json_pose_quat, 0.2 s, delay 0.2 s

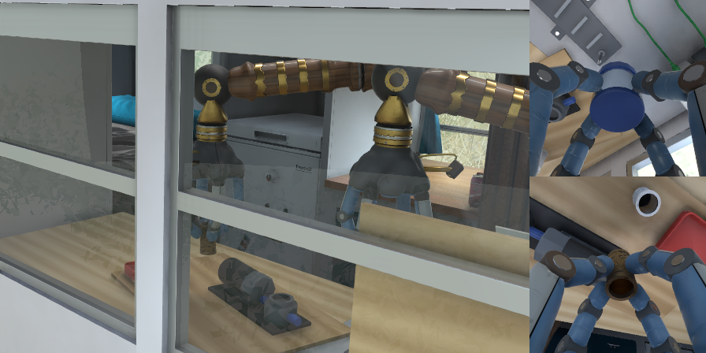R 822 -246 155, -1 0 -100, -35 -94 0, 27, tips 0 -20 180, 24 1 179, -1 27 179, -22 1 179. L 749 126 199, 0 0 -100, -21 98 -1, 49, tips 0 34 178, 34 0 178, 0 -35 178, -34 0 178. Base. Camera 1548 743 538, -64 -73 -22, -76 65 5
{"right": {"position": [0.822, -0.246, 0.155], "rotation": [0.002, -0.984, 0.176, 0.003], "gripper": 0.027, "thumb": [0.000, -0.020, 0.180], "index": [0.024, 0.001, 0.179], "middle": [-0.001, 0.027, 0.179], "ring": [-0.022, 0.001, 0.179]}, "left": {"position": [0.749, 0.126, 0.199], "rotation": [0.002, -0.106, 0.994, -0.002], "gripper": 0.049, "thumb": [0.000, 0.034, 0.178], "index": [0.034, 0.000, 0.178], "middle": [0.000, -0.035, 0.178], "ring": [-0.034, 0.000, 0.178]}, "base": [0.000, 0.000, 0.000]}

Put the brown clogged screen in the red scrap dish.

{"right": {"position": [0.847, -0.341, 0.150], "rotation": [0.002, -0.984, 0.177, 0.000], "gripper": 0.013, "thumb": [0.000, -0.008, 0.174], "index": [0.008, 0.000, 0.172], "middle": [0.000, 0.010, 0.171], "ring": [-0.009, 0.000, 0.171]}, "left": {"position": [0.749, 0.125, 0.199], "rotation": [0.001, -0.107, 0.994, -0.002], "gripper": 0.034, "thumb": [0.000, 0.021, 0.172], "index": [0.014, -0.002, 0.169], "middle": [0.001, -0.015, 0.170], "ring": [-0.015, 0.000, 0.170]}}
